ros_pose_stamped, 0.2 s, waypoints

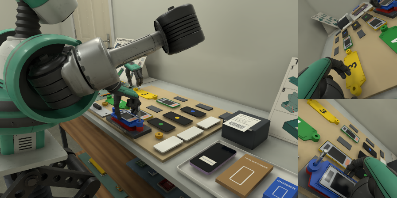R 353 -29 66, -2 -2 -100, 100 -1 -2, 53, tips 15 12 124, 24 80 125, 7 80 125, -10 43 56, -22 41 51. L 628 290 58, 3 -17 -99, -13 98 -17, 50, tips 15 -14 124, 24 -80 126, 7 -79 125, -10 -41 66, -21 -39 59. Base. Camera -77 -699 437, 59 72 -37, 77 -64 -3
right_pose: {position: {x: 0.3532, y: -0.0289, z: 0.0659}, orientation: {x: -0.709, y: -0.705, z: 0.012, w: 0.001}}
right_gripper: {position: 0.0529}
right_thumb: {thumb_x: 0.0149, thumb_y: 0.0118, thumb_z: 0.1244}
right_index: {index_x: 0.0236, index_y: 0.0797, index_z: 0.1254}
right_middle: {middle_x: 0.0067, middle_y: 0.0797, middle_z: 0.1253}
right_ring: {ring_x: -0.0102, ring_y: 0.0433, ring_z: 0.0558}
right_little: {little_x: -0.0219, little_y: 0.0415, little_z: 0.0506}
left_pose: {position: {x: 0.6277, y: 0.2904, z: 0.0576}, orientation: {x: -0.065, y: 0.994, z: -0.084, w: 0.007}}
left_gripper: {position: 0.0503}
left_thumb: {thumb_x: 0.0151, thumb_y: -0.0142, thumb_z: 0.1239}
left_index: {index_x: 0.0242, index_y: -0.0796, index_z: 0.1258}
left_middle: {middle_x: 0.0065, middle_y: -0.0795, middle_z: 0.1253}
left_ring: {ring_x: -0.0100, ring_y: -0.0405, ring_z: 0.0659}
left_little: {little_x: -0.0215, little_y: -0.0388, little_z: 0.0594}
base: {forward: 0.0000, left: 0.0000, turn_left: 0.000}

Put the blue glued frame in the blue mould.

right_pose: {position: {x: 0.3532, y: -0.0289, z: 0.0660}, orientation: {x: -0.709, y: -0.705, z: 0.012, w: 0.001}}
right_gripper: {position: 0.0579}
right_thumb: {thumb_x: 0.0149, thumb_y: 0.0102, thumb_z: 0.1244}
right_index: {index_x: 0.0236, index_y: 0.0827, index_z: 0.1254}
right_middle: {middle_x: 0.0067, middle_y: 0.0827, middle_z: 0.1253}
right_ring: {ring_x: -0.0103, ring_y: 0.0436, ring_z: 0.0556}
right_little: {little_x: -0.0215, little_y: 0.0415, little_z: 0.0506}
left_pose: {position: {x: 0.6276, y: 0.2904, z: 0.0578}, orientation: {x: -0.065, y: 0.994, z: -0.084, w: 0.007}}
left_gripper: {position: 0.0504}
left_thumb: {thumb_x: 0.0152, thumb_y: -0.0143, thumb_z: 0.1239}
left_index: {index_x: 0.0242, index_y: -0.0798, index_z: 0.1258}
left_middle: {middle_x: 0.0060, middle_y: -0.0794, middle_z: 0.1255}
left_ring: {ring_x: -0.0099, ring_y: -0.0406, ring_z: 0.0657}
left_little: {little_x: -0.0212, little_y: -0.0388, little_z: 0.0594}
base: {forward: 0.0001, left: 0.0000, turn_left: 0.000}
